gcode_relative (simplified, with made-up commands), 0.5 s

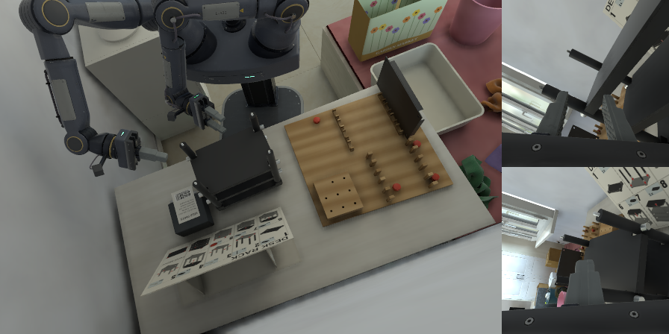R 536 -144 315, 13 95 -28, 39 -31 -86, 0. L 382 -16 207, 59 79 13, 35 -10 -93, 40. Base. Camera 852 252 1092, -34 -17 -93, -5 98 -17

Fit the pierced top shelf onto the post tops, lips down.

T1 G91 G1 X4.2 Y5.8 Z37.0 A-10.3 B-0.6 C7.4 S0.5
T2 G91 G1 X-40.1 Y69.8 Z39.2 A-26.3 B-12.7 C23.1 S39.6
